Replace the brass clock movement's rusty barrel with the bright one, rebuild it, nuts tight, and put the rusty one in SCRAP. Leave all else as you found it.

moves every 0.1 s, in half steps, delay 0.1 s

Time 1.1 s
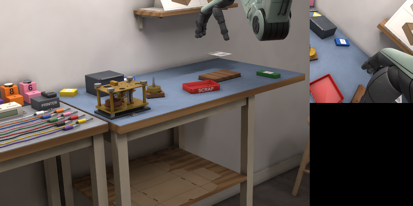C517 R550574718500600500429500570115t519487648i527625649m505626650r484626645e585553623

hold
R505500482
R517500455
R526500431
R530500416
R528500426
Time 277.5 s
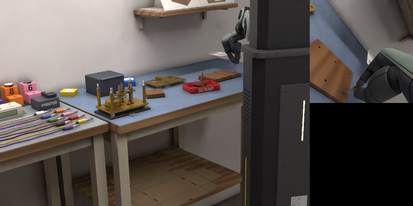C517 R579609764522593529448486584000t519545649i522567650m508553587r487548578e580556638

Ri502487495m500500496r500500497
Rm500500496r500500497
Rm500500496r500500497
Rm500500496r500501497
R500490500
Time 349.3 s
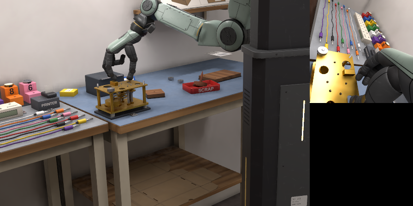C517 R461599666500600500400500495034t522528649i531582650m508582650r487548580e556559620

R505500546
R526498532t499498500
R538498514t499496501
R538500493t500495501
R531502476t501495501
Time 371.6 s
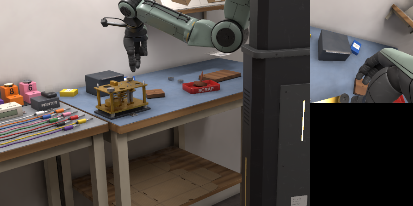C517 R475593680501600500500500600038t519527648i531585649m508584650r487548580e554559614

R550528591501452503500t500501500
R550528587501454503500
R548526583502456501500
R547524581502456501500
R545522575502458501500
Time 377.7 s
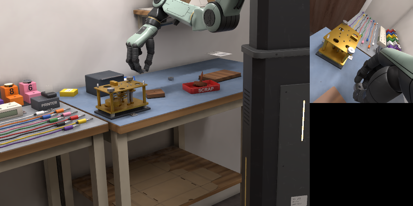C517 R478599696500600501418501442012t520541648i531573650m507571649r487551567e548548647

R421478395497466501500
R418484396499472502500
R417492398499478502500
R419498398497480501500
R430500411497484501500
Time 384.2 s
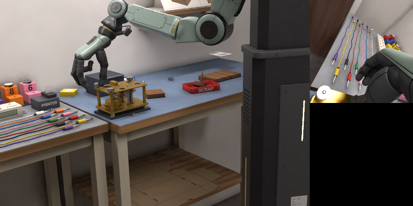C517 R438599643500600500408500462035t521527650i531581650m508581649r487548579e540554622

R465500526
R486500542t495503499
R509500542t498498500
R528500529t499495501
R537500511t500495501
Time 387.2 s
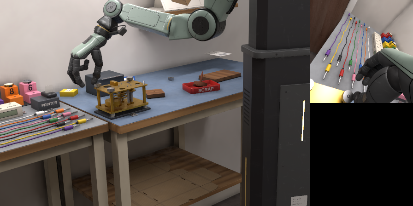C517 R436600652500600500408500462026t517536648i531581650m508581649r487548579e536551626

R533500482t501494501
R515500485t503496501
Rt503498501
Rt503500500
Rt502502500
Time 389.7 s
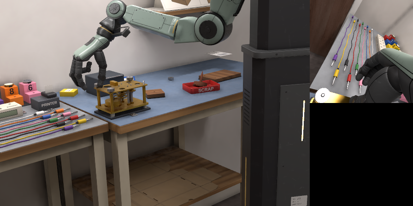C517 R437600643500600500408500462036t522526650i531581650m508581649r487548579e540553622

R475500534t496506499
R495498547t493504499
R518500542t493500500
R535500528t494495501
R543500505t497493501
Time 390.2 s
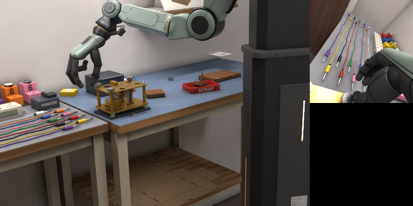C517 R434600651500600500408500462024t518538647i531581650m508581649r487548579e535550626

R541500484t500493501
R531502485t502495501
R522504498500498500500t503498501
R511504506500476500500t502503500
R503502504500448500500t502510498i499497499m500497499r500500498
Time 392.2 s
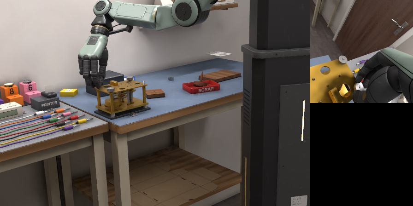C517 R443601651500600500461500408014t520540648i530574649m508574650r487548576e524541636

Rr500500497
Rr500500497
Rr500501497
Rr500501497
R501500498
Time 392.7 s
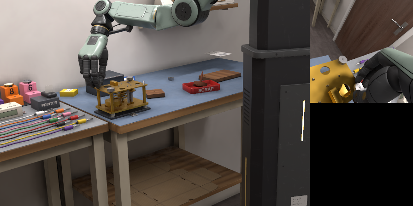C517 R443601651500600500461500408015t520540648i530575650m509574650r487549571e523541636

Rr500501497
hold
hold
R501500498500532500500i500495498m499491496r500502499
R501500498501566498500
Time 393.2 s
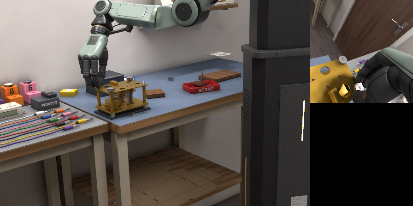C517 R443601651500600500458500409015t520540648i530574649m509574650r487550568e524541636

R503500499500580500500t501518494i499494498m499490496
R503500499500582500500t501521492i499493497m499489495
R501500498502580501500t502522492i499492497m499488495
R501500498502576501500
R501498498501572503500
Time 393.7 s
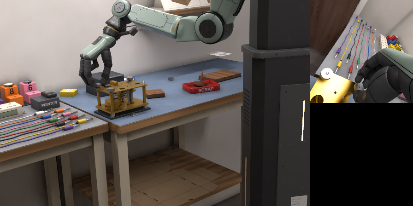C517 R443601650501600500408501462014t519541648i531574649m507573650r487552567e541553625

R501498498501568503500
R499498497502566501500
R498498499502562501500
R498498499502552501500t503521493i498491498m500488495
R499498502502528501500
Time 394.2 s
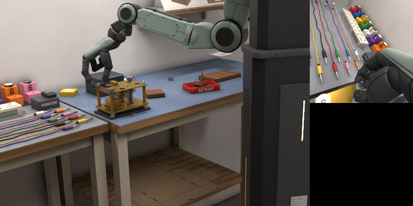C517 R443601650500600500403500523013t518541647i531574649m507573650r487552567e551558615

R499498502
R499498502500500500500t503519494i498493498m500489496
Rt504521492i498491497m500488495
R499500502500508500500
R500500500500532500500t504522492
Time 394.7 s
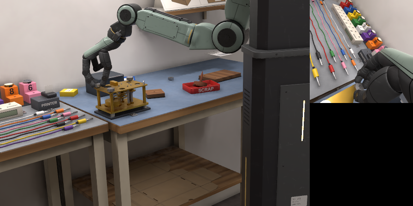C517 R443601650500600500405500531013t519541648i531573649m507572650r487552567e552559613

R500500500500552500500
R500500500501558498500
R500498500501558498500
R499498502500538500500
hold
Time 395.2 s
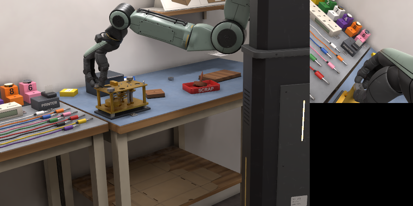C517 R443601650500600500429500571013t519541648i531573649m507572650r487552567e550559610

R501498503500502500500
hold
hold
R500500500500528500500
R500500500500556500500
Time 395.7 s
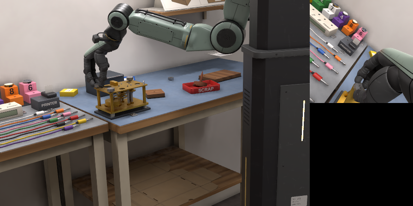C517 R443601650500600500434500575012t519541648i531573649m507572650r487552567e550558610

R499500502501568498500
R499500502501574498500
R499498502500556500500
R501498503500524500500
hold
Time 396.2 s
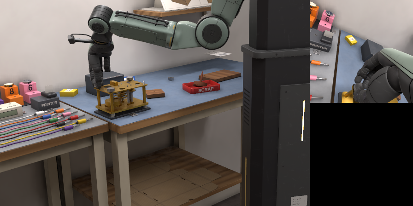C517 R443601649499600501484499599012t519541648i531573649m507572650r487552567e538554608

hold
R501500503498534499500
R499500502498568499500
R499500502498580499500
R499498502498578499500
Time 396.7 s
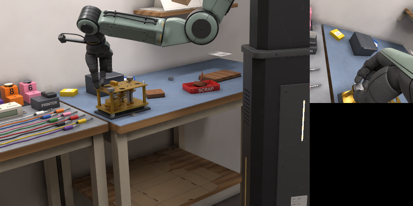C517 R443601649499600500517500598012t519541648i531573649m507571649r487552567e530550609

R501498503499552497500
R501498503499522497500
hold
R504498502
Rt503519494i498492497m500491496
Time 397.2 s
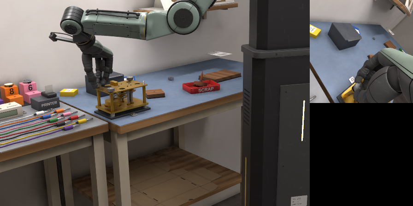C517 R442601649500600501548499588012t519541648i531573649m507571650r487552567e517542610

Rt501508498i499497499m500496499
R504498502499498502500t499500500i500501500m500501500
Rt500500499
R502500501t500500499i500501500
Ri500501500m500501500
R500500500498496499500t500499500i500502500m500503500
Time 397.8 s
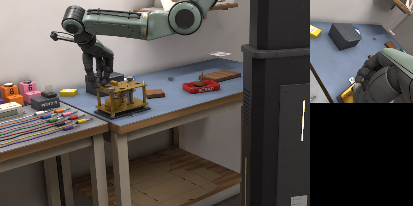C517 R443600650499600501547500588017t518537648i531574649m507573650r487552567e518543610

R500500500498472499500t501496500i500506500m500508500r500499502
R501502498500440500500t501494501m500508500r500497507
R503500499500422500500t501496501i500503501m501505500r500497508
R504498500500418500500m501501500r500498508
R503500499501422503500r500499505
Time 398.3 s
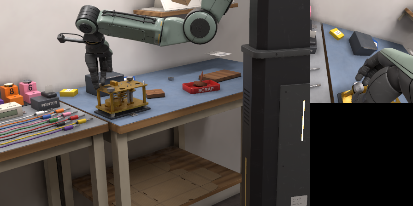C517 R443600650501600500503500600030t519532649i531580650m508581650r487549575e529550609

R500502500501424503500m500499500r500500504
R500500500500426500500
R502500501500430500500
R502500501499434502500
R502500501499438502500
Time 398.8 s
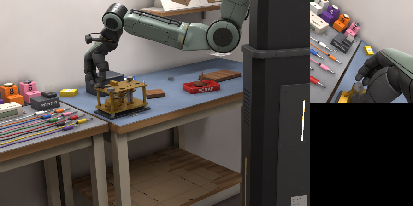C517 R443601650501600500438501578029t519532649i531580650m508580650r487549579e547557610

R501500503499438502500
R499500502499438502500
R499500502499440502500
R499500502499442502500
R499500502499440502500
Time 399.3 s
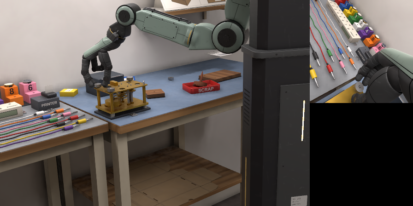C517 R443601650500600501405500531029t519532649i531580650m508580650r487549580e552559613

R500500500497438501500
R500500500498438499500
R499498502500436500500
R499500502498432499500
R499500502498430499500
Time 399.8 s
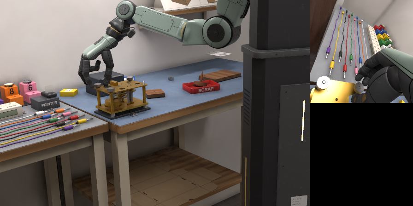C517 R443601650500600501404500471029t519532649i531580650m508580650r487549580e546556620

R499500502498426499500
R500500500498422499500t500501500i500498500
R499498502498442499500t500505500i500495500m500496500
R499498502501474498500t500506500i500494500m500495500
R502500501501494498500t500505500i500494500m500495500
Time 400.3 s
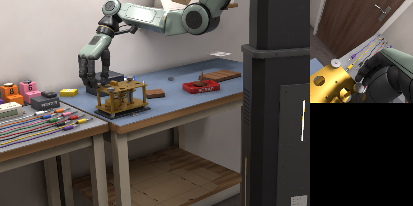C517 R443601651499600500438500421023t520535649i531577650m508578650r487549580e531547632

R504500497t500505500i500499500m500495500
Rt500505500m500495500
Rt500501499i499497499m500499499
Rt501509497i499493498m500496498r500500498
R500500500500502500500t502517494i498489497m499492496r500500496
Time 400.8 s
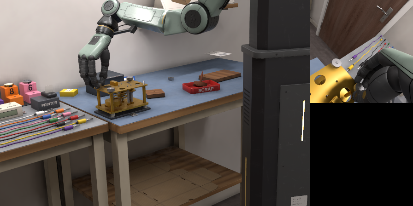C517 R443601650500600500439500421016t519539649i531574650m508574650r487549579e531546632

Rt502518494
R502498501500500500500r500500497
Rr500500497
Rt502516495r500500497
Rr500500497
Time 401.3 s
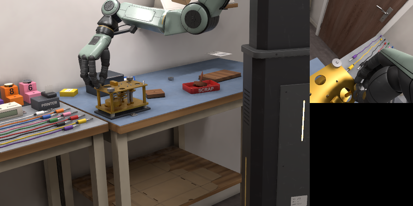C517 R443601650500600500438500421013t519541648i531572650m507573649r487549574e531546632

Rr500501497
hold
R500500500500524500500r500501497
R500500500500560500500
R501498498502576501500t502518494i498490497m500493497r500501498
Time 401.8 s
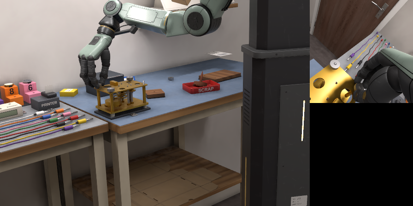C517 R443601650501600500428500430013t519541648i531572650m507573649r487550569e533548631

R501500498502576501500t503520493i498489496m500491496r500502499
R500500500499572502500t504523492i498487496m500489496
R499500502500568500500t505518494i498490497m500491497r499501499
R499498502502560501500t506516495i498492497m500492497
R501498503502536501500t507519494i498491497m500490496
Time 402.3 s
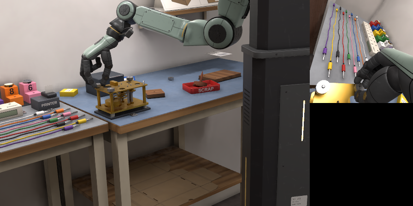C517 R443601650500600499400500492012t516541648i531571650m508574650r486552567e547556619

R501500503502514501500t507521493i498490496m500489495
Rt508523492i497489496m499487494
Rt509524492
R501498503500504500500
R501498503500526500500
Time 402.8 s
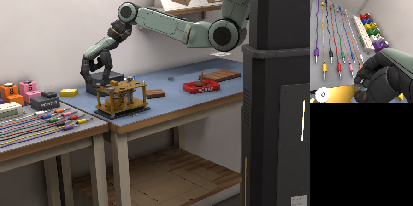C517 R443601650499600500400499503012t516541648i531571650m508574650r486552567e550558616

R501500503501550498500
R501500503501560498500
R501500503500560500500t511524492i497489496
R502500505500544500500
R502500505501522498500t514524491
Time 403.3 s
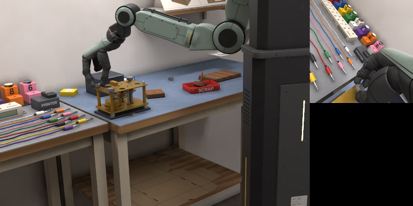C517 R443601649499600500411499546013t513541648i531570650m508575650r486552567e552559612

hold
Rt514524491i497487495m500490496
R499498497500500500500i497485495m500493497
R499500497500516500500
R499500497500542500500
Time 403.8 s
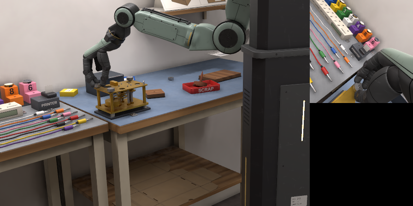C517 R443601650500600500415500552011t516541648i532573650m508570648r486552567e552559612

R497500496500558500500
R496500498501564498500
R500500500501566498500t509517495i497489496m500492497
R499502502501570498500t510519494m500490496
R503502504501570498500t512522492i496488495m500487494
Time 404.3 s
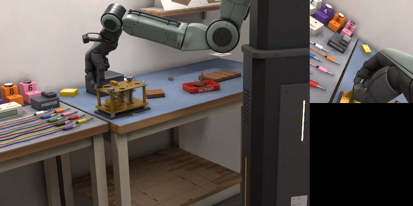C517 R443600649499600500455500589012t518541648i532570650m508575650r486552567e546557609

R507502504501546498500t506522492m499485494
Rt502522492m499483493
Rt495513495m499482492
Rm499483493
Rt495510497i499495499m499487495
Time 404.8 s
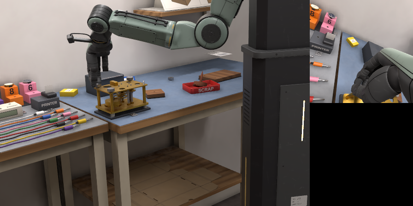C517 R441600650499600501480499598001t529549646i530565648m508574650r486552567e538554609

R513504501t498503499i500498500m500496499
R513504501497500496500t501500500i500501500m500501500
R513506501t500500499m500501499
Rt499499499i500501499m500501499
Rt499499500i500501500
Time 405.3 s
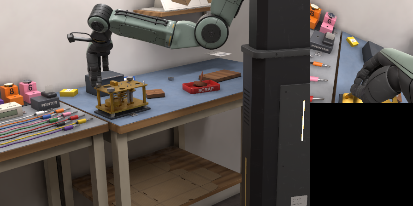C517 R442600650499600500480500598004t531548646i530567648m508576650r486552567e537554609

Rt498497500i499502500m500503500
Rt495489502i500509501m500506500r500498503
R508502498t490481502i500516501m500509500r501497507
R505486498t487478502i500517501r501497508
R503466504t490485501i500508501r500499507
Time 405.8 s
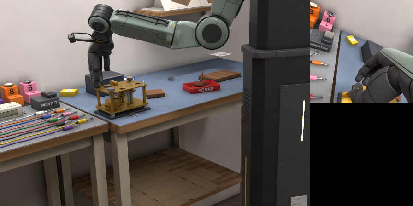C517 R443600650500600500480500598029t525534648i530581649m508583650r486549572e538554609

R510466524t497496500i500501500m501500500r500500505
R524478547500496500500t500502500m500499500r500500504
R542492578500488500500
R557500600500478500500
R566510609500470500500
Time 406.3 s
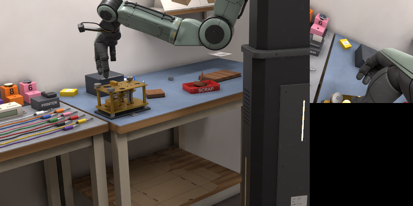C517 R450594663500600500474500597039t519527648i530585650m508584650r487548579e541555612

R567514610502466501500
R567514607502466501500
R566516605502464501500
R568518605502464501500
R568518605500464500500
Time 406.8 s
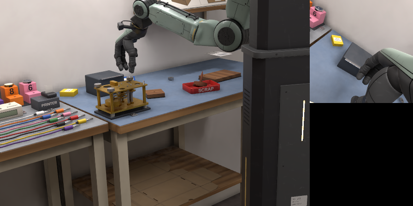C517 R468598692500600499444500583039t519527648i530585650m508584650r487548580e555559619

R568518608500466500500
R571520612503466499500
R572524615503468499500
R572524615502470501500
R569524611502476501500
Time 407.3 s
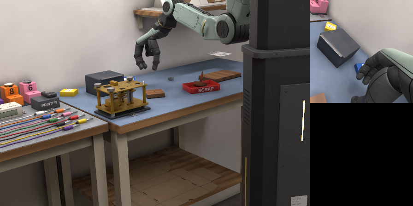C517 R488604723500600499420500560039t519527648i530585650m508584650r487548580e558556633

R563524605503482499500
R558522598501486498500
R552522588501490498500
R546520578502494501500
R536516559
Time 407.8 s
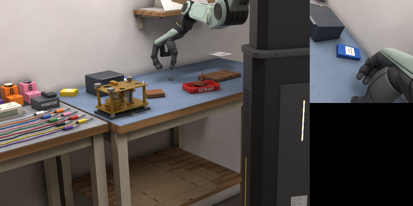C517 R504610751500600499412500547039t519527648i530585650m508584650r487548580e559545658

R524512540
R512506520
hold
hold
hold
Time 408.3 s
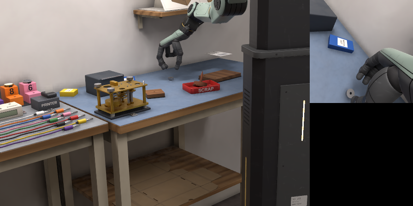C517 R509612758499600500412500547039t519527648i530585650m508584650r487548580e560538668

R502522501
R502540501m500499500
R502542501i500501500
R502534501t501507499i500498500m500497499r500500499
R500528500t500502500m500499500r500500501
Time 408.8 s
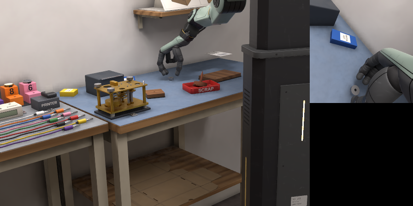C517 R509620759500600500412500547038t519527648i530585650m508583650r487548580e560536670

R500524500t501502500i500499500m500498500r500500499
R500516500t501507499i500497499m500496499r500500497
R500504500t500500501i500498500m500498500r500500501
Rt500502501i500497501m500496501r500500502
Rt499501501r500500502
